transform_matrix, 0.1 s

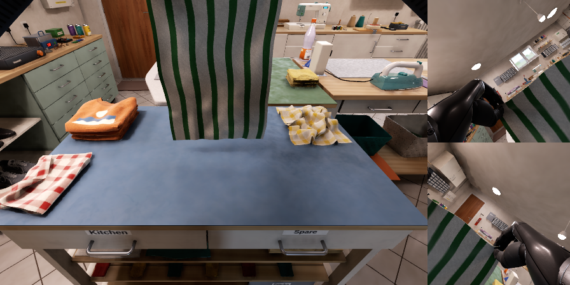R 685 -133 1347, 75 16 -65, 63 13 76, 0, tips 15 44 122, 21 57 125, 4 54 124, -13 52 122, -27 53 109. L 686 135 1347, 75 -16 -64, -63 13 -77, 0, tips 14 -43 122, 21 -55 125, 4 -56 124, -12 -52 122, -27 -54 109. Base. Head 0 31. Camera 136 1 1329, 79 0 -61, 0 -100 0
right matrix: -0.206 0.631 0.748 0.685 0.979 0.133 0.157 -0.133 -0.001 0.764 -0.645 1.347; gripper: 0.000; thumb: 0.015 0.044 0.122; index: 0.021 0.057 0.125; middle: 0.004 0.054 0.124; ring: -0.013 0.052 0.122; little: -0.027 0.053 0.109
left matrix: -0.205 -0.628 0.751 0.686 -0.979 0.129 -0.159 0.135 0.004 -0.767 -0.641 1.347; gripper: 0.000; thumb: 0.014 -0.043 0.122; index: 0.021 -0.055 0.125; middle: 0.004 -0.056 0.124; ring: -0.012 -0.052 0.122; little: -0.027 -0.054 0.109
base: 0.000 0.000 0.000
head: -0.001 0.548

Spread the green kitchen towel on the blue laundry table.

right matrix: -0.206 0.631 0.748 0.686 0.979 0.133 0.158 -0.133 0.000 0.764 -0.645 1.347; thumb: 0.017 0.051 0.120; index: 0.021 0.050 0.123; middle: 0.005 0.054 0.124; ring: -0.013 0.051 0.122; little: -0.027 0.054 0.109
left matrix: -0.205 -0.628 0.751 0.687 -0.979 0.129 -0.159 0.135 0.003 -0.767 -0.641 1.346; thumb: 0.016 -0.049 0.120; index: 0.021 -0.049 0.123; middle: 0.004 -0.055 0.124; little: -0.027 -0.055 0.109
base: 0.012 0.055 0.001
